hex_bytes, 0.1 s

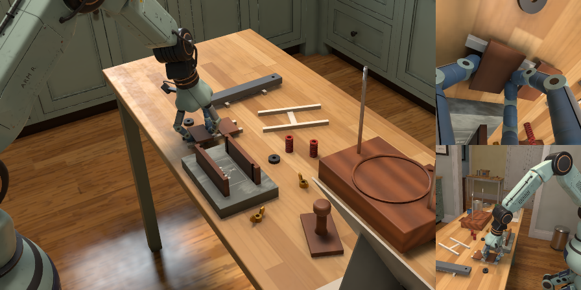R -89 754 1145, 21 97 8, 90 -22 36, 30, tips 0 -46 146, 7 8 142, -7 8 142. Base. Camera 779, -5 57 82, 100 8 0

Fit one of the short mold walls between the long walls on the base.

800800800800800800E668008257F17ED7FB8058137F8805800800800
